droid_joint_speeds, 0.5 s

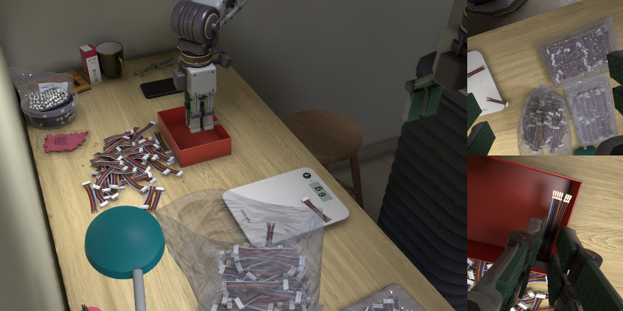R joints 91 49 -98 85 -89 82 -142, 642 -295 852, 1 0 -100, 5 100 0, 17. L joints 118 55 -95 110 112 -102 56, 487 220 1103, 0 0 -100, 0 100 0, 112. Torso joints 264. Camera 960 575 1496, -33 -71 -63, -91 41 1

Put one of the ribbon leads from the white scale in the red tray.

[-0.06, 0.17, 0.03, -0.21, 0.00, -0.02, -0.40, 0.94, 0.00, 0.00, 0.00, 0.00, 0.00, 0.00, 0.00, 0.00, 0.000]
